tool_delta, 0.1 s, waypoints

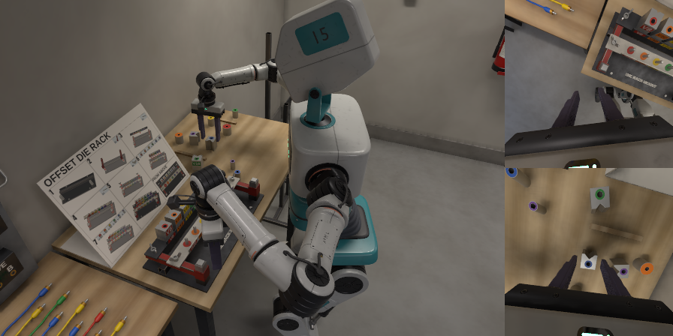R -190 944 1370, 0 100 -1, -95 0 31, 58. L -103 812 634, 0 100 0, -13 0 99, 47. Base. Camera 1004, -1 63 77, 100 1 0

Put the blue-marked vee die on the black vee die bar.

R500500528500500502500 L500500500500500500500 B500500500
